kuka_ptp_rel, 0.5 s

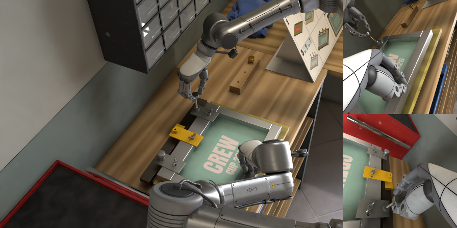R joints 82 66 -86 96 108 -40 -19, 700 -245 948, 0 0 -100, 53 85 0, 17, tips 16 34 134, 26 66 135, 6 68 135, -11 47 60. L joints 90 31 -109 133 24 -64 102, 435 -84 878, 1 0 -100, -74 67 -1, 0, tips 18 -45 133, 24 -57 134, 6 -58 134, -11 -61 131. Torso joints 693. Base. Camera 222 631 1926, 38 -57 -73, -88 -45 -11

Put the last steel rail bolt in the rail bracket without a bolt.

R: PTP_REL {A1 -3.12, A2 -1.84, A3 -0.81, A4 -1.44, A5 -1.72, A6 2.86, A7 -0.98}
R: GRIP(2.0)
L: PTP_REL {A1 -0.49, A2 -0.19, A3 -0.25, A4 -0.34, A5 -0.55, A6 0.01, A7 0.02}
L: GRIP(0.3)
L: SET_thumb({thumb_x 0.0, thumb_y 1.1, thumb_z 0.1})
L: SET_index({index_x -0.9, index_y 0.4, index_z 0.0})
SET_torso({t1 4.1})
